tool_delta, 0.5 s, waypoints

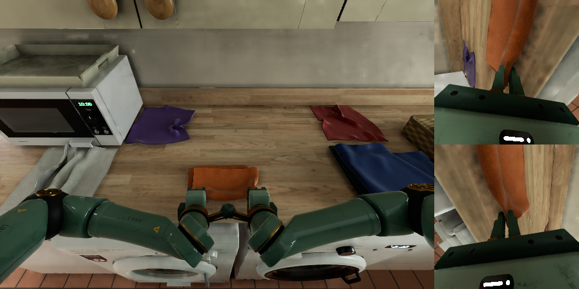R 103 508 273, -1 63 78, -1 -78 63, 8. L -54 509 273, -1 62 78, 1 78 -62, 11. Base. Head 0 46. Camera 1454, 0 72 70, 100 0 0

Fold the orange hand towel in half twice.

R499551496523499501499 L500449496477500500494 B500500500
